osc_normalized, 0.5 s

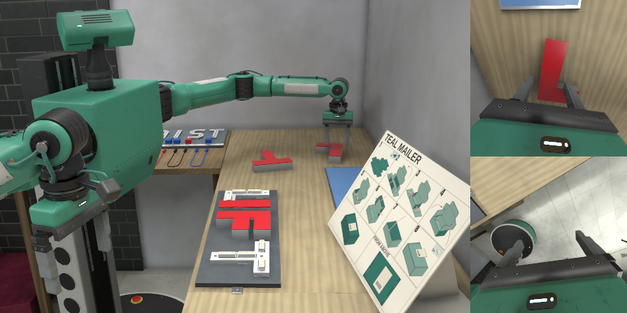R 405 -562 223, 0 0 -100, 0 -100 0, 110. L 625 637 61, 0 0 -100, -100 -8 0, 63. Base. Camera 862 -1034 606, -35 87 -34, 93 35 -4

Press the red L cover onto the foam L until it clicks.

[0.000, 0.000, 0.000, 0.000, 0.000, 0.000, -1.00, -0.012, -0.001, -0.117, 0.000, 0.000, 0.000, -0.14, 0.000, 0.000, 0.000]
